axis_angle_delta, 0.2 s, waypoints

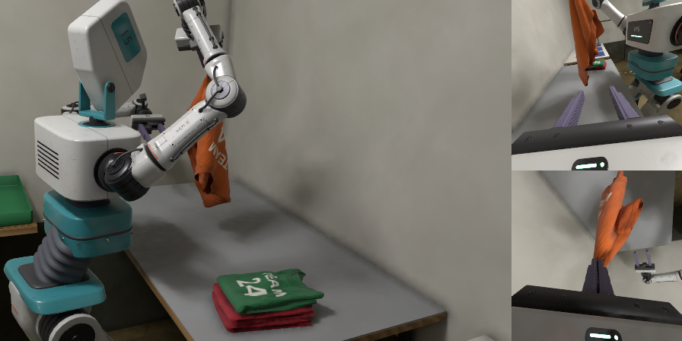R 416 -43 577, 59 36 -72, -65 75 -16, 2. L 451 334 277, -15 -93 -32, -99 17 -1, 61. Base. Camera -509 -1384 725, 62 74 -27, 78 -63 8

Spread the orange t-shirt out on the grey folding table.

right position: 0.1 -0.2 -0.2; rotation: 0.39 0.58 -0.72 4.2; gripper: 0.2
left position: 0.0 -0.1 0.1; rotation: -0.94 0.34 0.00 0.7
